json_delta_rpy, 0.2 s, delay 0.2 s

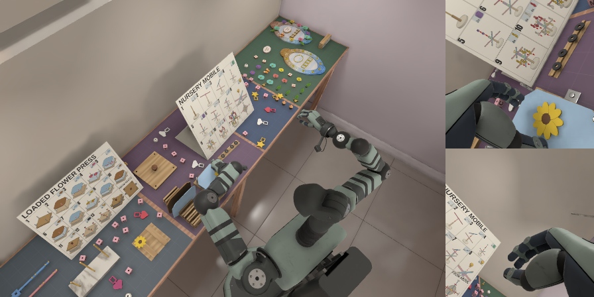R 421 -373 385, 71 0 -71, 71 0 71, 8, tips 12 29 104, 20 50 105, 5 49 105, -8 34 56. L 561 -39 82, 7 -1 -100, -99 8 -7, 60, tips 13 -3 104, 20 -75 105, 5 -76 106, -8 -33 56. Base. Camera 29 432 1407, 40 -36 -84, -62 -78 4

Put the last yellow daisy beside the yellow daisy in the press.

{"left": {"position": {"x": -3.6, "y": 34.4, "z": 21.9}, "rotation": {"roll": -3.5, "pitch": -10.0, "yaw": 1.5}, "grip": 0.49, "thumb": {"thumb_x": 0.1, "thumb_y": -11.1, "thumb_z": 0.0}, "index": {"index_x": 0.0, "index_y": 4.6, "index_z": 0.0}, "middle": {"middle_x": 0.0, "middle_y": 4.4, "middle_z": -1.0}, "ring": {"ring_x": 0.0, "ring_y": 0.0, "ring_z": -2.1}}}
